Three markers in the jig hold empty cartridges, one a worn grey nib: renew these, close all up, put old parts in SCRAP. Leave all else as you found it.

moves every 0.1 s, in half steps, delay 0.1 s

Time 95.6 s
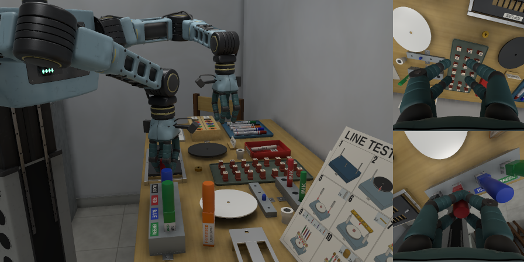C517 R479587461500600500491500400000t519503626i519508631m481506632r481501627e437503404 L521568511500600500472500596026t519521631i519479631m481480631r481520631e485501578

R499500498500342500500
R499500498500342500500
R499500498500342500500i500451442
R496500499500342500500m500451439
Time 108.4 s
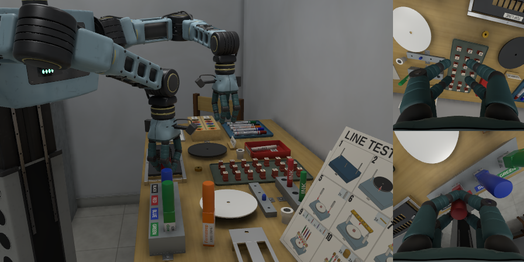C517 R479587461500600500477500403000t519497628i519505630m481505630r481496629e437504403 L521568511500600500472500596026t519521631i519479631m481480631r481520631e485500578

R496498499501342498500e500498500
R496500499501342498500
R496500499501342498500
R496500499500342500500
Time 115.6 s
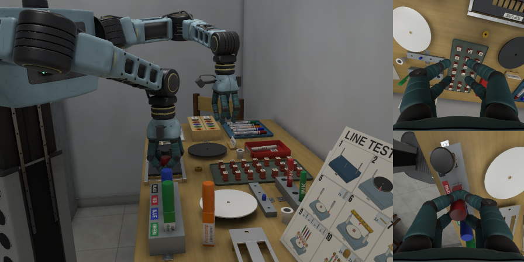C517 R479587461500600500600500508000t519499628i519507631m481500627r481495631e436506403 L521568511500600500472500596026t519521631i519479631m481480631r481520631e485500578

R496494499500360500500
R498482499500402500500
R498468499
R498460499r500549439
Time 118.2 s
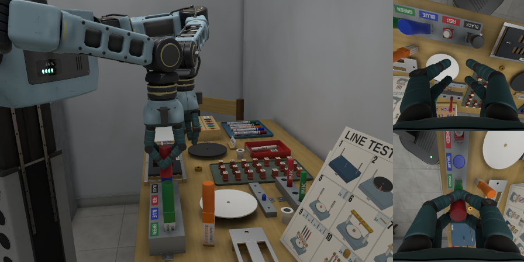C517 R483568423500600500600500508000t519499628i519507631m481500627r481494632e420495382 L488573469501600501472499596026t519521631i519479631m481480631r481520631e499498541

R500498465 L457566449
L478562477
L492542493
hold
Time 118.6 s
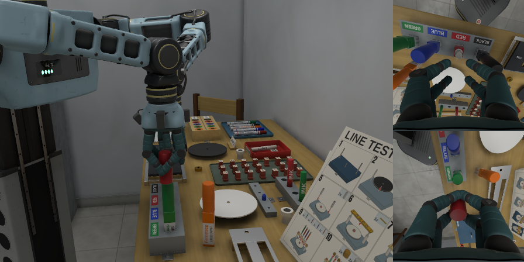C517 R484568418500600500600500500000t519499628i519507631m481500627r481494632e419496381 L483583462500600501472499596026t519521631i519479631m481480631r481520631e499502532

hold
hold
hold
hold
L498500501
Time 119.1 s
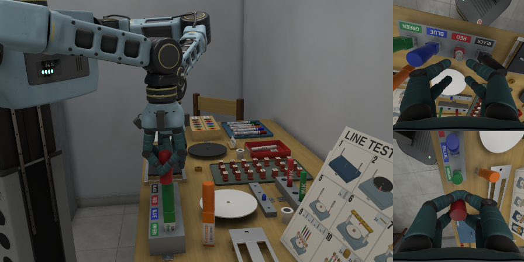C517 R484568418500600500600500500000t519499628i519507631m481500627r481494632e419496381 L483584462500600500472500596026t519521631i519479631m481480631r481520631e499503532

hold
R499500504 L497502503
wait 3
L502516501
R498498501 L504532501
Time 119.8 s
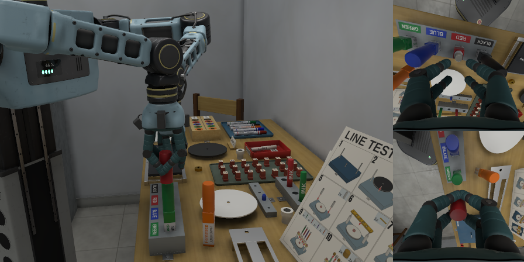C517 R484568419500600500600500500000t519499628i519507631m481500627r481494632e419496381 L483585463500600500472500596026t519521631i519479631m481480631r481520631e499503532

L504544501
L501544502
L499534502
hold
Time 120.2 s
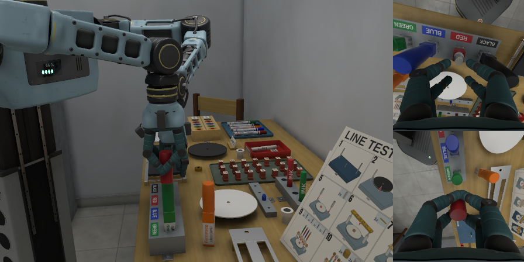C517 R484568419500600500600500500000t519499628i519507631m481500627r481494632e419496381 L484591463500600501472500596026t519521631i519479631m481480631r481520631e499506531

hold
Lt500494499i500505500m500504500r500496500
Li500509500
Li500504500m500504500r500496500
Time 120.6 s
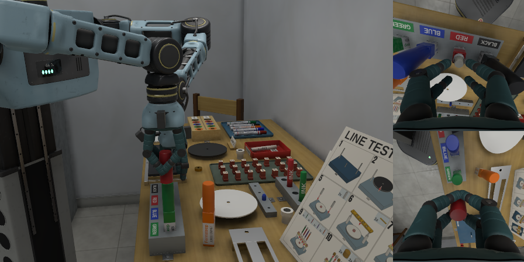C517 R484568419500600500600500500000t519499628i519507631m481500627r481494632e419496381 L484592463500600500472500596018t519517631i519482631m481482631r481518631e499507531

Lt500496500i500504500m500504500r500496500
Lt500496500i500503500m500504500r500496500
Lt500499500i500501500m500502500r500498500
Lt500496498i500509497m500508497r500492497
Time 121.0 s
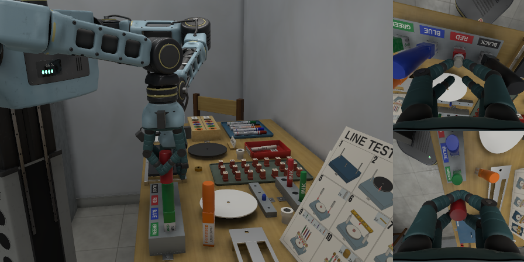C517 R484568419500600500600500500000t519499628i519507631m481500627r481494632e419496381 L484592463500600500472500596013t519514631i519485631m481486631r481514631e499507531

Lt500490495i500518492m500516493r500485493
Lt500486493i500524488m500521489r500479489
Li500522489r500484492
Lt500486494i500523489m500514493r500486493
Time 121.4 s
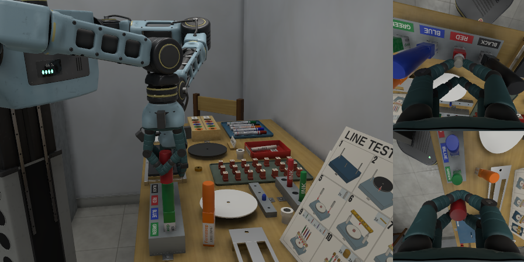C517 R484568419500600500600500500000t519499628i519507631m481500627r481494632e419496381 L484592463500600500472500596010t519512630i519487630m481495627r481506627e499507531

hold
L498494501
L498476501
L498450501
L498420501e500458515
L498396501
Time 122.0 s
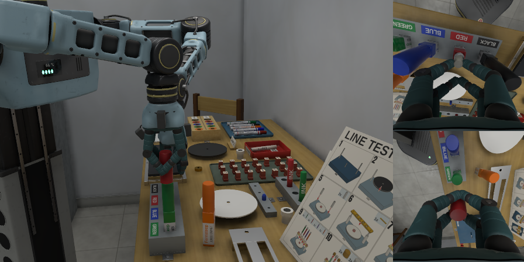C517 R484568419500600500600500500000t519499628i519507631m481500627r481494632e419496381 L484588463500600500472500596010t519513630i519487630m481495628r481506627e499504532

L498382501
L499378504
L510378516501500498500
L523384534502500494500e490448545
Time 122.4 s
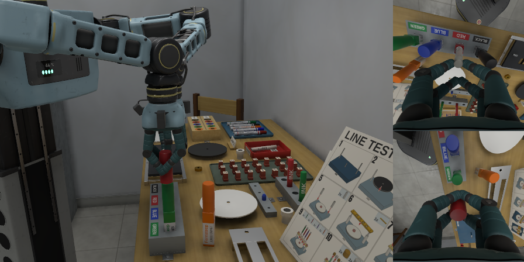C517 R484568419500600500600500500000t519499628i519507631m481500627r481494632e419496381 L484571463501600500472500596010t519513630i519487630m481495628r481506627e499496536

L544404562504500489500e488454567
L561426588507500483500
L572458608509500478500
L576484620510500474500
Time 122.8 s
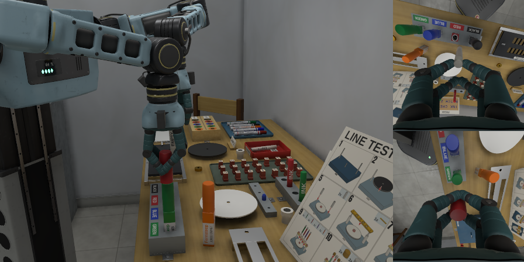C517 R484568419500600500600500500000t519499628i519507631m481500627r481494632e419495381 L491556472507600501472501596010t519513630i519487630m481495628r481506627e496490548

L575510623511500472500
L575524625509500471500
L572534627509500471500e458530602
L570538626511500470500
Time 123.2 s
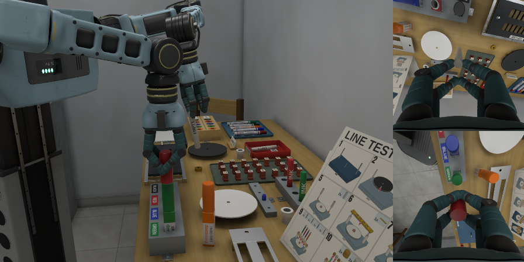C517 R484568419500600500600500500000t519499628i519507631m481500627r481494632e419495381 L503557490520598505472501596010t519513630i519487630m481495628r481506627e491494566

L570540626511500470500
L570540626511500470500
L570540626509498469500
L570540626509498469500
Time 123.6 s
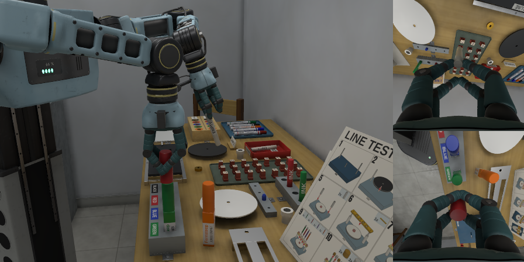C517 R484568419500600500600500500000t519499628i519507631m481500627r481494632e419495381 L516564512537593510472501596010t519513630i519487630m481495628r481506627e482500581

L570540628511498470500
L570540628511500470500
L570540628511500470500
L570540628511500470500
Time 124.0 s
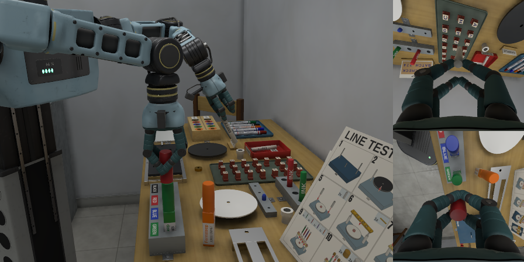C517 R484568419500600500600500500000t519499628i519507631m481500627r481494632e419495381 L526569529548586514472501596010t519513630i519487630m481495628r481506627e470507592

L570540628511500470500
L567538623511500472500
L558532605510500476500
L543524584508500480500
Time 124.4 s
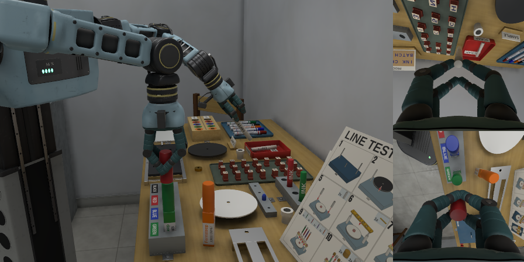C517 R484568419500600500600500500000t519499628i519507631m481500627r481494632e419495381 L537575547560578517472500596010t519513630i519487630m481495628r481506627e460510598

L525516554
hold
L503502511501500496500
hold
